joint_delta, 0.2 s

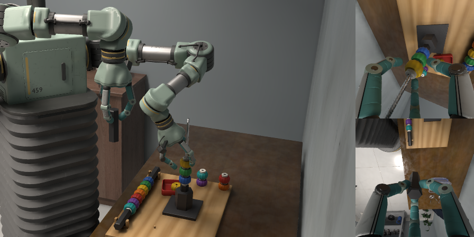R joints 122 3 -108 68 -90 108 -162, 524 23 464, 0 0 -100, 99 12 0, 21, tips 0 -19 146, 17 9 146, -15 9 147. L joints 97 51 -117 126 -153 112 -71, 431 337 206, 19 41 -89, -36 -81 -45, 58, tips 0 37 147, 32 -19 146, -32 -18 147. Torso joints 430. Base. Camera 1537 -500 925, -75 54 -38, 57 82 5

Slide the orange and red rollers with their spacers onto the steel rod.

R500500500500500500500485t500509496i490494495m510492494 L526504504508517513486501t500500500i500500500m500500500 B500500500
